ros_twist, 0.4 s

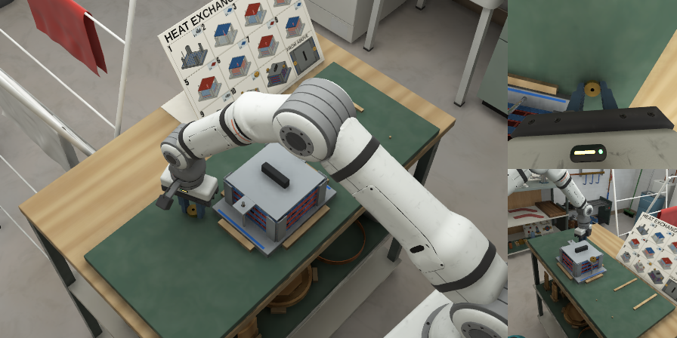R 658 153 880, 1 0 -100, 90 44 1, 27. Base. Camera -12 539 2047, 46 -38 -80, -65 -76 -1

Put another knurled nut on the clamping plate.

twist: {linear: {x: -0.001, y: -0.002, z: 0.049}, angular: {x: 0.00, y: 0.00, z: 0.00}}
gripper: {position: 0.014}
cmd_vel: {linear: {x: 0.000, y: 0.000}, angular: {z: 0.000}}
